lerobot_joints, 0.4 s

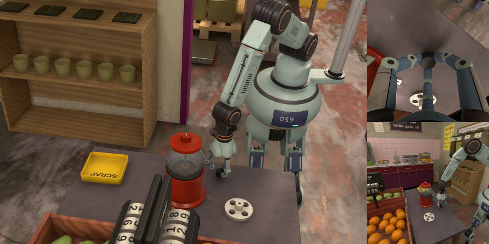R joints 39 47 104 10 25 -130, 356 -316 790, 0 0 -100, 15 99 0, 25, tips 0 -21 146, 18 10 146, -18 10 146. Torso joints 292. Camera 1507 -501 1786, -83 3 -56, 1 100 3
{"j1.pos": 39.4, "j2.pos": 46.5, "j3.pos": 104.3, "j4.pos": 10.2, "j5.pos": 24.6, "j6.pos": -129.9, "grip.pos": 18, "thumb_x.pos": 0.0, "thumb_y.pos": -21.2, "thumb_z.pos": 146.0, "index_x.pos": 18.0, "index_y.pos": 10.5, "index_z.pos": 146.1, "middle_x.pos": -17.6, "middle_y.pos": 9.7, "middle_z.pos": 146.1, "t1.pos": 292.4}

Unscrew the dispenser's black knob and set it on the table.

{"j1.pos": 39.3, "j2.pos": 48.0, "j3.pos": 103.8, "j4.pos": 10.7, "j5.pos": 23.6, "j6.pos": -130.3, "grip.pos": 8, "thumb_x.pos": 0.0, "thumb_y.pos": -22.2, "thumb_z.pos": 146.0, "index_x.pos": 17.1, "index_y.pos": 10.4, "index_z.pos": 146.1, "middle_x.pos": -16.4, "middle_y.pos": 9.7, "middle_z.pos": 146.0, "t1.pos": 292.3}
